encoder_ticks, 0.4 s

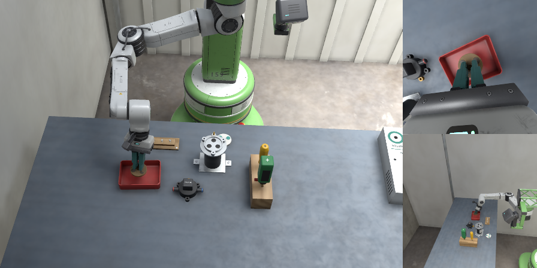R joints 78 83 -92 85 -103 68 18, 846 -299 936, 35 -6 -93, -17 -98 0, 12. Torso joints 414. Base. Camera 1807 -57 2344, -62 -1 -78, -4 100 2
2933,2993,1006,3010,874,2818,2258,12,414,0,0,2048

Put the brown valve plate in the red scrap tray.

2928,2962,982,2994,848,2789,2255,0,414,0,0,2048
